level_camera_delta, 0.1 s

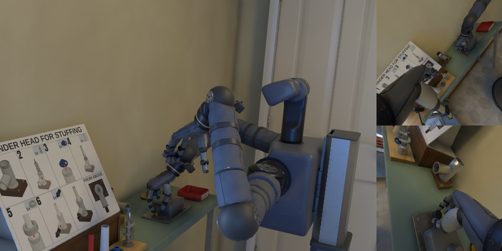R -70 623 1641, 0 100 0, -95 0 -32, 10, tips 17 29 124, 16 65 125, 7 43 65, -10 41 58, -21 40 53. L 29 352 1277, 0 100 0, 71 0 -70, 96, tips 15 12 123, 21 -106 124, 4 -106 125, -13 -107 122, -28 -104 102. Base. Camera 669, 1 19 98, 100 -7 0

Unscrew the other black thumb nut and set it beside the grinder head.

R499500500499498500499t500498500m500500502r500500500l500500501 L499500500 B500500500
